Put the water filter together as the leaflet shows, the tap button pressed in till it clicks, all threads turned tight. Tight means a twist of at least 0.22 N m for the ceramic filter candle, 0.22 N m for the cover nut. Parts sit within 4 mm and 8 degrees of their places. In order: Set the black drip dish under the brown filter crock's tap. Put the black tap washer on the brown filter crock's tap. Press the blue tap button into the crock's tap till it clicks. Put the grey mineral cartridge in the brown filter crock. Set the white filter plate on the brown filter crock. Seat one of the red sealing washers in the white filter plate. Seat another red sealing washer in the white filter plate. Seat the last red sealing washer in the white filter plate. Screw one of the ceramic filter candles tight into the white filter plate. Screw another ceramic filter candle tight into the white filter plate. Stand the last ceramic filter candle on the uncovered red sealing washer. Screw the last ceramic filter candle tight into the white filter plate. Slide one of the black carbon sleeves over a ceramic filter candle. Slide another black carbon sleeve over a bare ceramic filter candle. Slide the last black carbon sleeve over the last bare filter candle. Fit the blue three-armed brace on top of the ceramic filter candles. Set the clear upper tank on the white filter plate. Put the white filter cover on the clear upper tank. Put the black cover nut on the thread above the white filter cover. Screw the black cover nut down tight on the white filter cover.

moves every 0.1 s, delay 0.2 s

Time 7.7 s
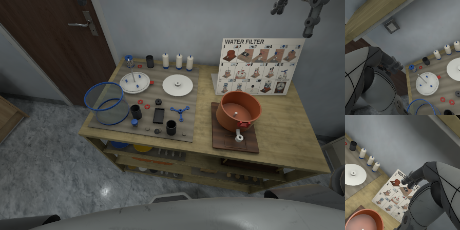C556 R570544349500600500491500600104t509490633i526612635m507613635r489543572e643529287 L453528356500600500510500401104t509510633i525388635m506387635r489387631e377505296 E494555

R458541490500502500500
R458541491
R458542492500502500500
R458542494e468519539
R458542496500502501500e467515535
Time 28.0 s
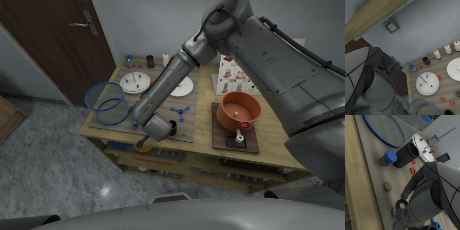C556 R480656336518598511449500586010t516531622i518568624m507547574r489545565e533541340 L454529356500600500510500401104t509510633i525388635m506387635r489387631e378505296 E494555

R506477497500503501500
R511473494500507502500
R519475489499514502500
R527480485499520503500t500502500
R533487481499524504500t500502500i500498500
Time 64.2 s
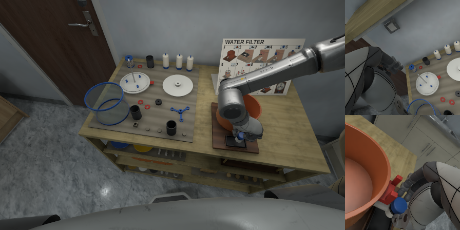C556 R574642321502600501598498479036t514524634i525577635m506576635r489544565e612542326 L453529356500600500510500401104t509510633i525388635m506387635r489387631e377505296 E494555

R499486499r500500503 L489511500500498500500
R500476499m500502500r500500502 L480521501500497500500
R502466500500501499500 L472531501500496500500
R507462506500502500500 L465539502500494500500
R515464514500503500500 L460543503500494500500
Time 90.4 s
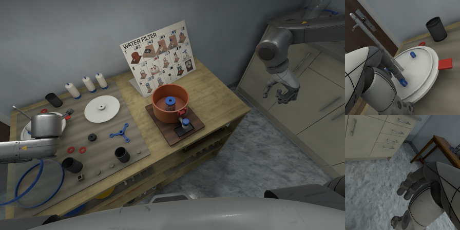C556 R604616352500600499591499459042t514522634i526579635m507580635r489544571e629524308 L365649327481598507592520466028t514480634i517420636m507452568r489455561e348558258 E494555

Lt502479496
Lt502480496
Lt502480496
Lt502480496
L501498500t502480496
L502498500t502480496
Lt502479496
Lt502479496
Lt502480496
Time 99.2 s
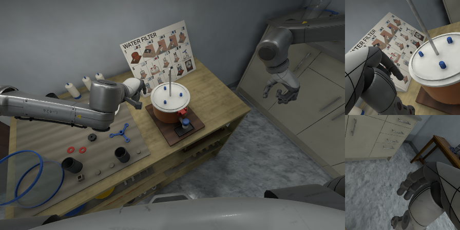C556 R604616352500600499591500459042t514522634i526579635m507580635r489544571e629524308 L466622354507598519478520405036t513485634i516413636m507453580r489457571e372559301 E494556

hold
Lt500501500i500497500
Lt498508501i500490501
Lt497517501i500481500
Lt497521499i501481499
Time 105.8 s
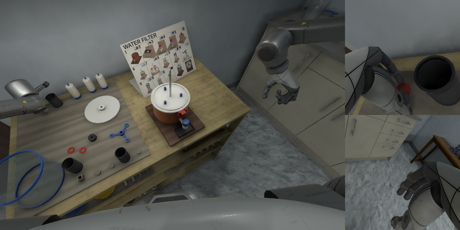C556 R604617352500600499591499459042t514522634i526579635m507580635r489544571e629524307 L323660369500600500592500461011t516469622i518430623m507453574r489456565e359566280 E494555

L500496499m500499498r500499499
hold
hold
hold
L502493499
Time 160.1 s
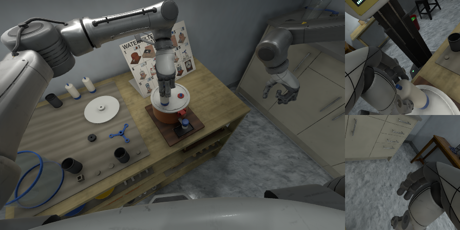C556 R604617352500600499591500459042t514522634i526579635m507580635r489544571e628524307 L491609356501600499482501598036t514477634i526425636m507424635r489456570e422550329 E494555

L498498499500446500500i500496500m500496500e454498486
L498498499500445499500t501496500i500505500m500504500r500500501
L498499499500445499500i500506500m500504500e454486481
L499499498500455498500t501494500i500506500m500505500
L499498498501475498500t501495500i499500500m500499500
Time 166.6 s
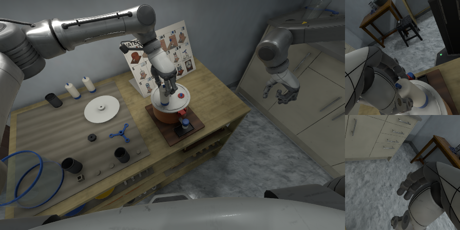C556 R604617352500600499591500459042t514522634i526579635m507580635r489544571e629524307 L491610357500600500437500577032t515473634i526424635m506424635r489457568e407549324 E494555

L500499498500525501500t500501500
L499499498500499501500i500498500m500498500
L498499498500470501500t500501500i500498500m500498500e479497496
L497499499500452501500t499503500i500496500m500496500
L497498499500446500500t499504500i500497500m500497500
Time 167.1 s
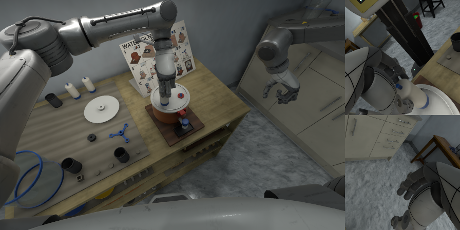C556 R604616352500600499591500459042t514522634i526579635m507580635r489544571e628524307 L491609356500600499473501596037t514476634i526423635m506423635r489457570e421549329 E494555

L498498499501445500500t501496500i500504500m501503500r500500501e451494482
L499499499501445499500i500505500e456485482
L500499499500455498500i500505500
L499498498500475498500t501496500i500499500m500499500
L499499498501491498500t500494499i499503500m500502500
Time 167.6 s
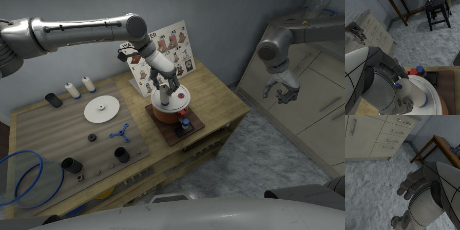C556 R604616352500600499591500459042t514522634i526579635m507580635r489544571e629524307 L491609357498600500405499530036t514475634i526423636m507423635r489457571e398544321 E494555

Lt501488498i499506499m499505499r500500497
Lt501483496i499510498m499508498
L499499499500500500500t501484496r500500497
Lt501482496i499511498m500508498r500500497
Lt501483496r500500497
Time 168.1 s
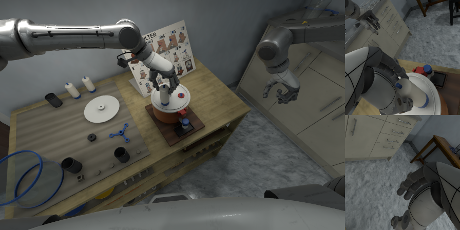C556 R604616352500600499591500459042t514522634i526579635m507580635r489544571e629524307 L491609357500600500401500516033t515473634i526424636m506424635r489457569e393542318 E494555

L499499499500510500500t501483496r500500497
L499499499500531500500t501483495r500499497
L500500499500548500500t501483495r500499497e540518519
L500500498500554500500t501483495r500499497
L500499498500555500500t500490498i499506499m500504499r500500499e556507520
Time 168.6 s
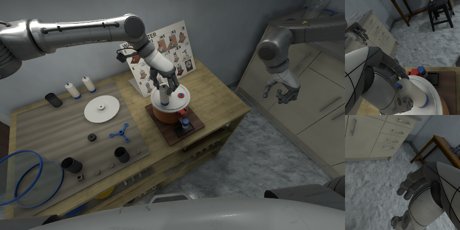C556 R604616352500600499591500459042t514522634i526579635m507580635r489544571e629524307 L491609357500600500411500545032t515473634i526424636m507424635r489456564e397545321 E494556

L500499498500555501500t500499500i500501500m500501500r500501502
L500499497500546501500t500501500i500499500m500499500
L499499497500525502500i500499500m500499500
L498500498500499502500i500498500m500498500
L498500499500471501500t500500499e480498496
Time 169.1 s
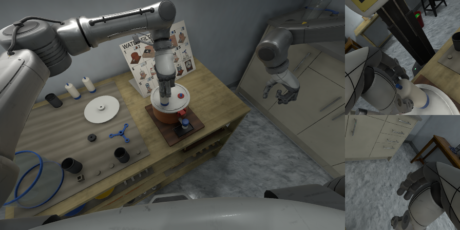C556 R604617352500600499591500459042t514522634i526579635m507580635r489544571e628524307 L491610356501600499481501598035t514475634i527424636m507424635r489457564e421550329 E494556

L498499499500452500500t499503500i500496500m500496500
L498498499500446500500t499506500i500495500m500495500r500500503e453497486
L498498499500445499500t500497501i499507500m500504500r500500507
L499499499501444499500t501495500i499508499m500505500e454486480
L499498498501455499500
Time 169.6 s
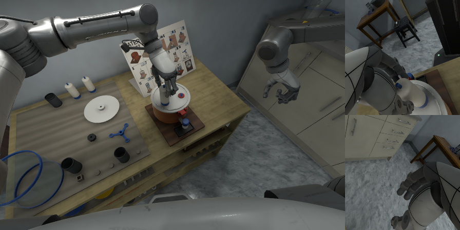C556 R604616352500600499591500459042t514522634i526579635m507580635r489544571e629524307 L491609356499600500423499564044t514479634i527419636m507419636r489457566e408548325 E494556

L499497498500476498500t500499499i499501499m500505499
L499499499500501498500t501492499i499505499m500503499r500500499
L499500500501529499500t501485497i499508499m500505498r500500497e520513511
L499500499500548500500t502480495i499511498m500507497
L500499498500554500500t501482495m500508497r500500497
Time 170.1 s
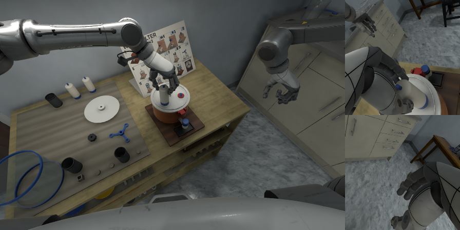C556 R604616352500600499591500459042t514522634i526579635m507580635r489544571e629524307 L491609357499600500404500528034t514475634i526425636m507424635r489457571e395543319 E494555

L501499498499555500500t501490498i499506499m500504499r500500499e555509519
L500499498499556500500t500499500i499500500m500500501r500500501
L500499497500546501500t500501500i500499500m500499500r500500502e546499511
L500499497500525501500t500501500i500499500m500499500
L499499498500498501500t500501500i500499500m500498500
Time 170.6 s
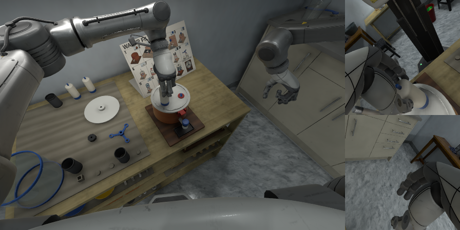C556 R604617352500600499591500459042t514522634i526579635m507580635r489544571e628524307 L491610356501600499471501596034t514475634i526425636m507424636r489457569e417549328 E494555

L498499499501470501500i500498500m500498500
L498499499500453501500t499504500i500495500m500495500e461500490
L498499499500447500500i500495500m500496500r500500501
L498499499501445499500t501496500i500506499m500505500r500500502e451491482
L499499498501444499500i500507499m500505500
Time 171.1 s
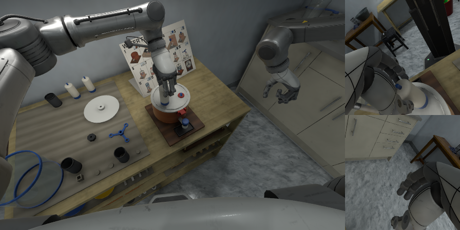C556 R604616352500600499591500459042t514522634i526579635m507580635r489544571e628524307 L491609356499600500438500579042t514478634i526421636m507420635r489457570e413548327 E494556

L499498498500455498500t501494500i500507500m500506500e468484485
L499498498500476498500t500499500i499501500m500501500
L499499499501502499500t501493498i499503499m500504498r500500499
L499500500501529499500t501486497i499505499m500506498r500500497
L500500500500548499500t501483496i499508498m500508497
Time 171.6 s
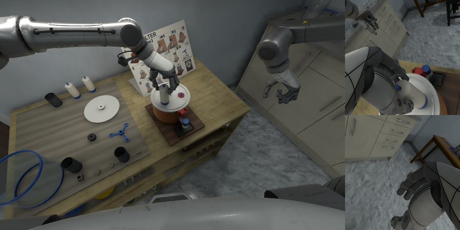C556 R604616352500600499591500459042t514522634i526579635m507580635r489544571e629524307 L491609357499600499402499519035t514476635i526425636m507424636r489457572e394541319 E494556

L500499499499554499500t501483496i499509498m500509497r500500497e548514520
L501499498500555500500t500491498i499505499m500505499r500500499
L501499498500555501500t500499500i499500500m500501500r500500501
L501499497500546501500t500501500i500499500m500499500r500500502e549501512
L500499498500525501500t500501500i500499500m500499500
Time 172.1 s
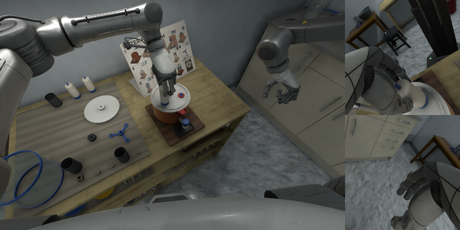C556 R604616352500600499591500459042t514522634i526579635m507580635r489544571e629524307 L491609356501600500454500589033t515474634i526425636m507424635r489457568e412548326 E494555

L499499498500499501500t500501500i500499500m500499500
L498500498500471501500t500501500i500499500m500498500
L498499499500452500500t499504500i500496500m500496500e460500490
L498498499500446500500
Re498500502 L498498499500445499500t501496500i500505500m500505500r500500502e453491483
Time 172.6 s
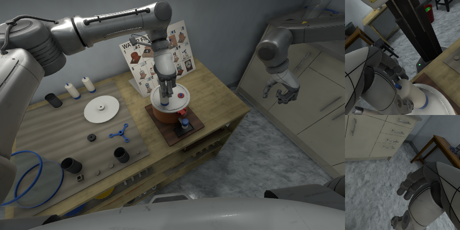C556 R604617352500600499591500459042t514522634i526579635m507580635r489544571e628524307 L490610356499600500455500589038t514477634i526423636m507422636r489457570e418549328 E494556

L499499499501445499500m500506500
L499498499501455499500r500500501
L499498498500476498500t500499500m500501499
L499499498500492498500t500493499i499505499m500504499r500500499
L499499499501498499500t501486497i499507498m500507498r500500497
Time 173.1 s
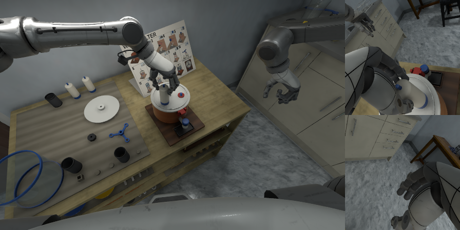C556 R604616352500600499591500459042t514522634i526579635m507580635r489544571e629523307 L491609357499600499402499519035t514476634i526425636m507424636r489457571e395542320 E494556

Lt502481495i499509497m500509497r500500497
L499499499t501482495r500500497
Lt501482496i498510498m499509497r500500497
L499499499500510500500t501482496r500500497
L499499499500532500500t501482496r500500497e524514513
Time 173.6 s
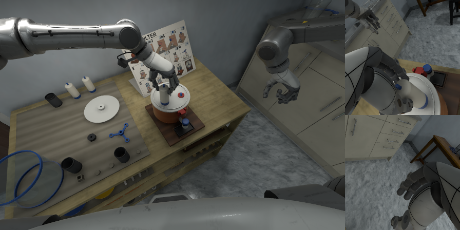C556 R604616352500600499591500459042t514522634i526579635m507580635r489544571e628523307 L491609357500600500401500516032t515474634i526426635m507425635r489457568e393541318 E494555

L500499499500548500500t501482495r500499497
L501499499500554500500t501482495r500499497e548514520
L501499498500555500500t501490498i499506499m500505499r500500499
L501499498500555501500t500499500i500501500m500501500r500501502e556505516
L500499498499545501500t500501500i500499500m500499500
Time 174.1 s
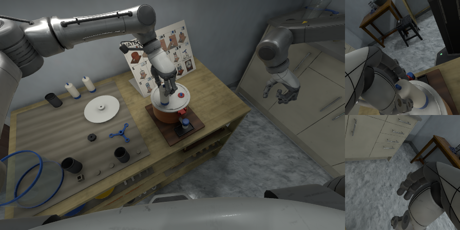C556 R604616352500600499591500459042t514522634i526579635m507580635r489544571e628523307 L491609357501600500436500577032t515474634i526426636m506425635r489456563e407547325 E494555

L500499498499525501500
L499499498500499501500t500501500i500499500m500499500
L499500498501471501500i500499500m500498500e480499496
L498500498501452501500t499503500i500495500m500495500
L497499499500446500500t499505500i500493500r500500503e453495486
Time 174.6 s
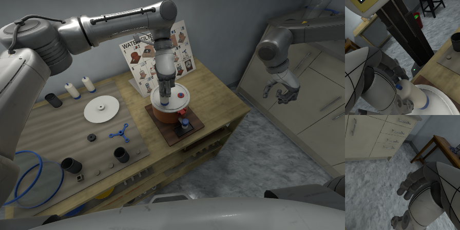C556 R604617352500600499591500459042t514522634i526579635m507580635r489544571e628523307 L491610356500600499473501596037t514477634i526424636m506424636r489457565e421549329 E494556

L498499499500445499500t500499500i500505499m501505500r500500506
L499498499501445499500t500498500m501505500e455483480
L499498498501455498500t500498500m500506500
L499498498500475498500t500496499i499501499m500501499
L499498499500502499500t501490498i499503499m499504498r500500498
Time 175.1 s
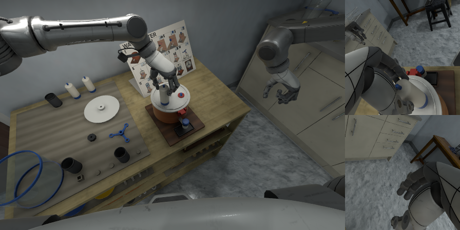C556 R604616352500600499591500459042t514522634i526579635m507580635r489544571e629523307 L491609357498600500404498529037t514478634i526426636m507424636r489457571e399543321 E494555

L499500500500530499500t501484497i499505499m500506498r500500497
L499500500500548499500t501485497i499507498m500507497r500500497e538520518
L500499499500554499500t501485497i499508498m500508497r500500497
L501500498500555500500t500492499i499505499m500505499r500500499e554508519
L501499498500555501500t500499500i500501500m500501500r500500501
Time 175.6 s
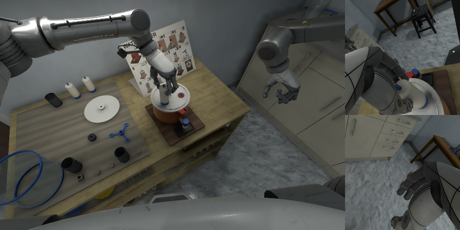C556 R604616352500600499591500459042t514522634i526579635m507580635r489544571e629524307 L491610357500600500422500562033t515474634i526426635m507425635r489457568e402546323 E494555

L501499498500546501500t500501500i500499500m500499500r500500502
L500499498500526501500t500501500i500499500
L499499498500499501500t500501500i500499500m500499500
L498499498500470501500t500501500i500499500m500498500e480499496
L498499499500452501500t500503499i500496500m500496500
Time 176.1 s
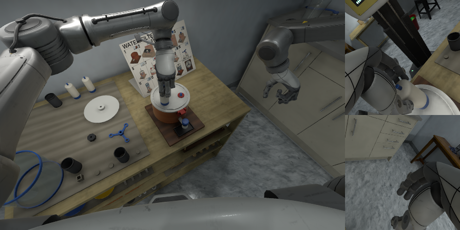C556 R604616352500600499591500459042t514522634i526579635m507580635r489544571e628523307 L490609356501600500482500598036t514477634i526425635m507424635r489457569e422548329 E494556

L498499499500446500500i500497500e453494486
L498499499500445499500t501496500i500503500m500504500r500500502
L498498499501446499500t501496501m500505500e456485482
L499498498501455498500r500500502
L499498498501475498500t500500501i500499500m500499500
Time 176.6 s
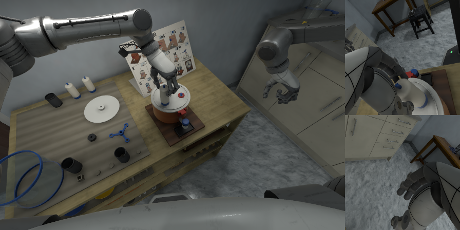C556 R604616352500600499591500459042t514522634i526579635m507580635r489544571e628523307 L491610357498600499412499547038t514477633i526423635m507423635r489457570e403545323 E494556

L499499499500502499500t500494499i499502500m500502499
L499500500500530499500t501487497i499505499m500506498r500500497
L500500499500548499500t501483496i499509498m500509497e538519518
L501500498500554500500t501485496r500500497
L501500498500555500500t500492498i499504499m500504499r500500499e554510519
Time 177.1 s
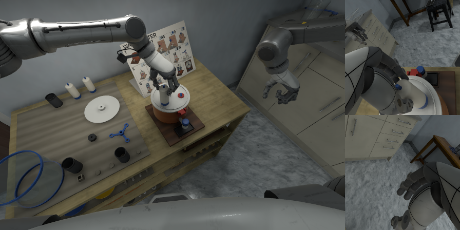C556 R604617352500600499591500459042t514522634i526579635m507580635r489544571e628524308 L491610357500600500411500545033t515474634i526425635m507424635r489457570e398544321 E494555

L500499498500555500500t500499500i499500500m499500500r500500502
L500499497500545501500t500501500i500499500m500499500e546503511
L500499498500525502500i500498500m500498500
L499500498500499501500t500501500i500498500
L498500498500471501500m500498500e478499495
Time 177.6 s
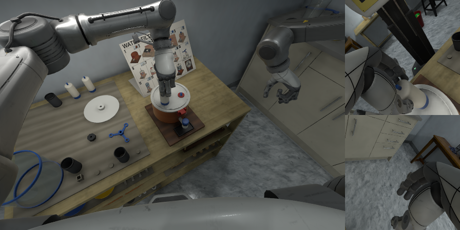C556 R604616352500600499591500459042t514522634i526579635m507580635r489544571e628523307 L491609356501600500481500598036t514476634i525424635m507424635r489457570e421548329 E494556

L498499499500452501500t499503500i500496500m500496500
L498498499500446500500e453495486
L498499499500445499500t501497500i500503500m500503500r500500501
L499498499501445499500t501495500e456485482
L499498498501455498500
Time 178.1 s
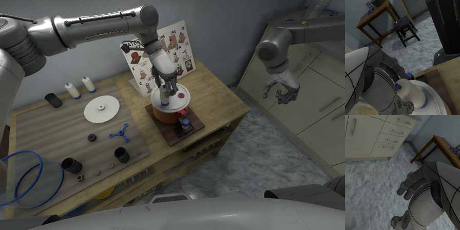C556 R604616352500600499591499459042t514522634i526579635m507580635r489544571e628523307 L491610356498600500423499564043t514479634i525420635m507420635r489457570e408546325 E494555

L499498498501476498500t501496500i500499500m500499500
L499499498500491498500t500495499i500502499m500502499
Lt501489498i499505499m500506499r500500497
Lt501483496i499509498m500509498
Lt501484496r500500497
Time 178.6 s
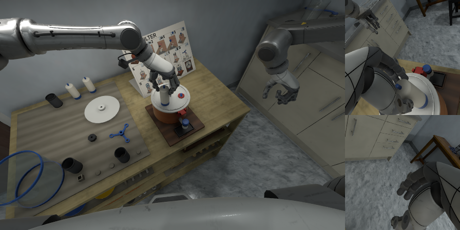C556 R604617352500600499591500459042t514522634i526579635m507580635r489544571e628524308 L491610357500600499401500515035t514474634i526424635m507423635r489457571e394541319 E494556

Lt501484496i499509498r500500497
L499499499501510500500t501484496r500500497
L499500499501532500500t501484496m499508497r500500497
Re498501502 L500500499500548500500t501484496r500499497e540518519
L501499499499554501500t501484496r500499497
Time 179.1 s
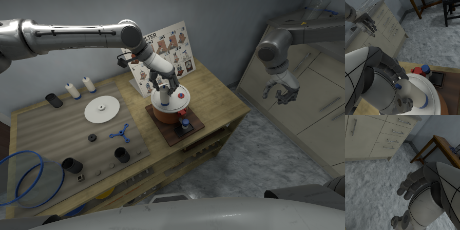C556 R604617352500600499591500459042t514522634i526579635m507580635r489544571e628524308 L491610357500600500404500528033t515473634i526425635m507424635r489457566e394542319 E494555

L501499498499556501500t500491498i499505499m500504499r500500499e557509520
L501499498500555501500t500499500i500501500m501500500r500501502
L500499497500545501500t500501500i500499500m501499500
L500499497500525501500m500499500
L499500498500499501500i500499500m500499500e505498501
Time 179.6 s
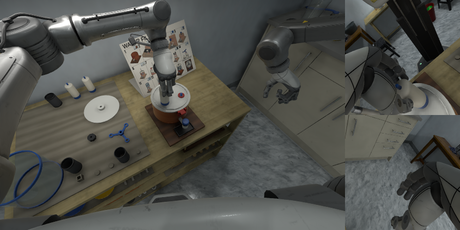C556 R604616352500600499591500459042t514522634i526579635m507580635r489544571e628523307 L491609356501600500471500596035t514475634i526424635m507424635r489457564e417548328 E494556

L498500499500471501500t500500499i500498500m500498500e478497495
L498499499500452500500t500503500i500496500m500496500
L497499499500446500500m500497500e453496486
L498499499500445499500t500498500i500503500m500504500r500500506
L499498499501445499500t501495500m500504500e456484481
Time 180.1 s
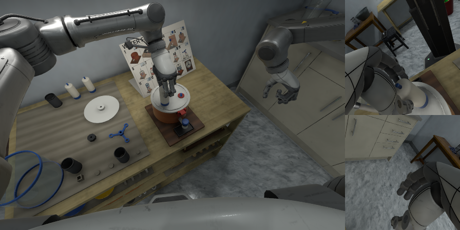C556 R604616352500600499591500459042t514522634i526579635m507580635r489544571e628523307 L491610356499600500438499578040t514477634i526421635m507420635r489457565e413547327 E494555

L499498498500455499500m500504500
L499498498500476498500i500499500m500499500
L499499499501502498500i500501500m500501500
L499500499501529499500t501491498i499504499m500505498r500500498
L500500499500547500500t501486497i499508499m500508498r500500497e536520518
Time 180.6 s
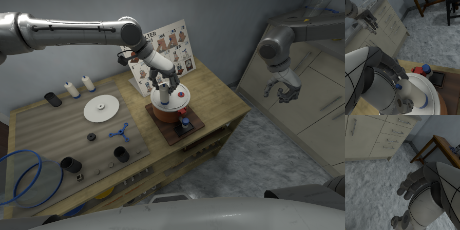C556 R604615352500600499591500459042t514522634i526579635m507580635r489544571e628522307 L491608357499600499402499519036t514475634i526423635m507422635r489457571e395539319 E494556

L500499498499554500500t501485496i499509498m500508497r500500497
L500499497499556500500t500492498i500505499m500504499r500500499e554508519
L500499497500555500500t500499500i500499500m500499500r500500502
L500499497500545501500t500501500i500498500
L500499497500525502500t500501500i500498500m500498500
